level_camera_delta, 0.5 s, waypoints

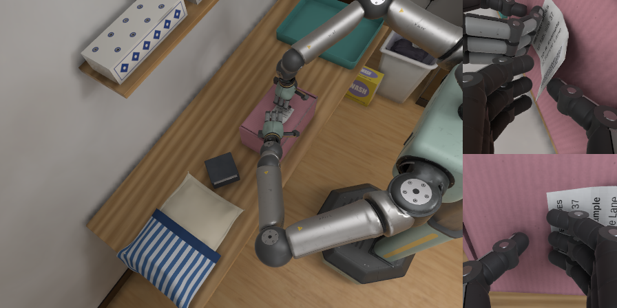R 97 1110 764, 4 99 10, -59 11 -80, 18, tips 0 -20 145, 23 16 146, 0 16 146, -23 15 146. L 39 1082 663, 9 50 86, -5 87 -49, 13, tips 0 16 145, 23 -15 146, 0 -15 146, -23 -14 146. Base. Camera 1276, -11 90 43, 99 12 0

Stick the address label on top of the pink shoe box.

R494505489500500499506t500500500i500507502m500506503r500507502 L500500500500500500501t500500500i500501500m500500500r500500500 B500500500
